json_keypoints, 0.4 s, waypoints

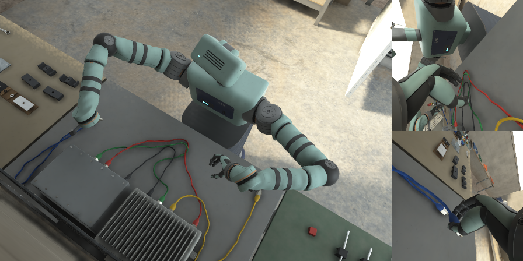R 493 -387 95, -16 8 -98, -43 -90 0, 14, tips 13 26 104, 20 52 105, 5 51 105. L 420 156 156, 28 -44 -85, 84 54 0, 34, tips 13 -16 104, 20 -62 105, 5 -63 105. Base. Camera 877 270 1141, -49 -22 -85, -54 84 9
{"right": {"points": [512.5, -396.9, 213.5, 500.6, -371.9, 95.6, 486.0, -402.2, 95.4], "thumb": [13.1, 25.7, 104.1], "index": [20.0, 52.4, 104.9], "middle": [5.4, 51.3, 104.9]}, "left": {"points": [386.3, 208.8, 257.7, 443.4, 170.3, 155.7, 397.5, 141.1, 155.6], "thumb": [12.5, -15.7, 104.1], "index": [20.2, -62.5, 105.1], "middle": [5.5, -62.8, 105.1]}, "base": [0.0, 0.0, 0.000]}

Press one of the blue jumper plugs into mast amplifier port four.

{"right": {"points": [500.0, -395.3, 228.4, 492.9, -371.8, 110.5, 477.6, -385.3, 110.5], "thumb": [14.7, 43.2, 98.0], "index": [18.6, 43.9, 102.1], "middle": [4.9, 42.6, 101.1]}, "left": {"points": [385.8, 208.8, 258.0, 443.1, 170.5, 156.0, 397.0, 141.1, 155.8], "thumb": [12.4, -15.8, 104.1], "index": [20.3, -62.9, 104.9], "middle": [5.5, -62.8, 104.9]}}
